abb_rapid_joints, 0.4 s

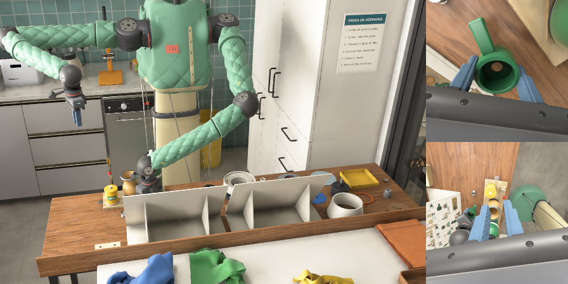R joints 59 94 -64 132 87 -84 108, 499 -514 1233, 0 0 -100, -94 -34 0, 22. L joints 70 0 -114 81 72 -64 -59, 628 -245 847, 0 0 -100, -54 84 0, 59. Torso joints 931. Base. Camera 2303 -352 2081, -85 20 -48, 23 97 1
T_ROB_R: MoveAbsJ [58.7,94.0,-64.3,131.7,87.4,-84.5,108.2], vmax, fine, tool0;
T_ROB_R: g_MoveTo 22.5;
T_ROB_L: MoveAbsJ [70.4,-0.1,-113.6,80.5,72.4,-64.1,-58.9], vmax, fine, tool0;
T_ROB_L: g_MoveTo 58.6;
Set_torso [931.4];
Set_base [0.0,0.0,0.0];

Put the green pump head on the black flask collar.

T_ROB_L: MoveAbsJ [76.6,2.2,-110.1,88.8,76.0,-69.3,-50.1], vmax, fine, tool0;
T_ROB_L: g_MoveTo 48.1;
